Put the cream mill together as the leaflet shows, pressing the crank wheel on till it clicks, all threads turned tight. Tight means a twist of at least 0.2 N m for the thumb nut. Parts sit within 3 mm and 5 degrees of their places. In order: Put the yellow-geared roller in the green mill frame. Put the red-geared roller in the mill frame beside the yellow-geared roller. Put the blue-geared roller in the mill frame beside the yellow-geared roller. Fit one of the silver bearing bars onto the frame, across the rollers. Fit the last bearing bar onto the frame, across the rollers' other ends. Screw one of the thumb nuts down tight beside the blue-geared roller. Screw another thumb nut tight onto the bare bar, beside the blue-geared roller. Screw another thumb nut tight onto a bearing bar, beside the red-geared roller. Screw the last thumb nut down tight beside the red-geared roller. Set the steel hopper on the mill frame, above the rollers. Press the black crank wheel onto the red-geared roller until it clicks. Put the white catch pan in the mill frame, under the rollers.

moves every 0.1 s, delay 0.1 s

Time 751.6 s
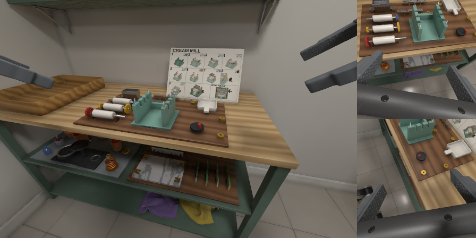C532 R553513320443566550545474586110e619531260 L424517325536563569584509447110e370538256 E510531

hold
B500500503
B500500512
B500500524
R499500500 B500500536
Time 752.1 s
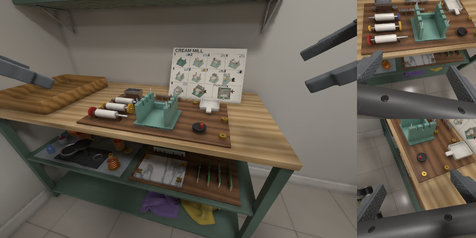C532 R553513320443566550545474586110e619531260 L424517325536563569584509447110e370538256 E510531

L499500499 B500500546
R499500501 B500500555
B500500563
B500500569
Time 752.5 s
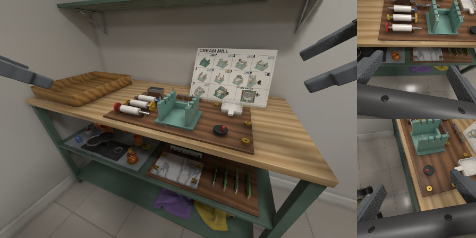C532 R553513320443566550545474586110e619531257 L424517325536563569584509447110e371538260 E510531

L499500500 B500500573
B500500575
B500500575
B500500574
